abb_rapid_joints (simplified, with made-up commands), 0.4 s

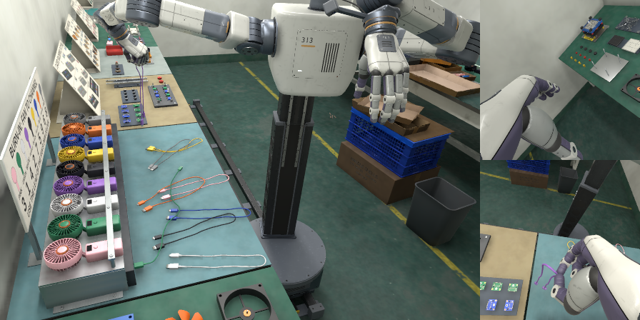R joints -48 116 -110 83 -140 -79 139, -158 -650 307, -30 -18 -94, 4 98 -20, 0, tips 18 39 107, 19 52 108, 7 45 63, -10 43 56, -22 42 51. L joints 104 12 -74 81 66 -96 64, 607 -16 497, 0 0 -100, -100 0 0, 96, tips 15 12 123, 21 -106 124, 4 -106 125, -13 -107 122, -28 -104 102. Torso joints 793. Base. Camera 1285 -321 791, -84 6 -54, 4 100 5
T_ROB_R: MoveAbsJ [-48.3,116.0,-109.9,83.4,-140.1,-79.4,138.7], v10, fine, tool0;
T_ROB_R: g_MoveTo 0.0;
T_ROB_R: Set_thumb [17.9,39.0,106.9];
T_ROB_R: Set_index [19.1,51.8,108.4];
T_ROB_R: Set_middle [6.6,45.0,62.9];
T_ROB_R: Set_ring [-10.1,42.8,55.7];
T_ROB_R: Set_little [-21.8,41.8,50.9];
T_ROB_L: MoveAbsJ [103.6,12.3,-73.9,81.3,65.6,-96.5,64.3], v10, fine, tool0;
T_ROB_L: g_MoveTo 96.0;
T_ROB_L: Set_thumb [15.1,12.0,123.1];
T_ROB_L: Set_index [21.1,-105.7,124.2];
T_ROB_L: Set_middle [4.0,-106.2,125.3];
T_ROB_L: Set_ring [-12.5,-106.9,121.6];
T_ROB_L: Set_little [-28.1,-104.4,102.2];
Set_torso [792.8];
Set_base [0.0,0.0,0.0];

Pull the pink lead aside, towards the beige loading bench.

T_ROB_R: Set_thumb [18.6,46.2,102.9];
T_ROB_R: Set_index [20.5,44.5,103.4];
T_ROB_R: Set_middle [6.6,45.1,62.9];
T_ROB_R: Set_ring [-10.1,42.7,55.8];
T_ROB_R: Set_little [-21.4,41.7,51.0];
